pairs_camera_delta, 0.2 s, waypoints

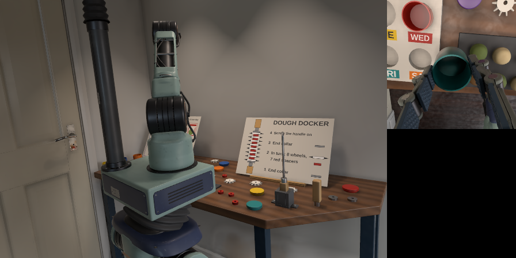R -90 101 1319, 9 98 17, 93 -2 -36, 53. Base. Camera 472, -8 -98 -17

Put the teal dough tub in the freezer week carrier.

position x=-86 y=+19 z=+53 rotation rx=+0.8 ry=+2.3 rz=+0.3 grip=-6 | base forward=+0 left=+0 turn_left=+0.0
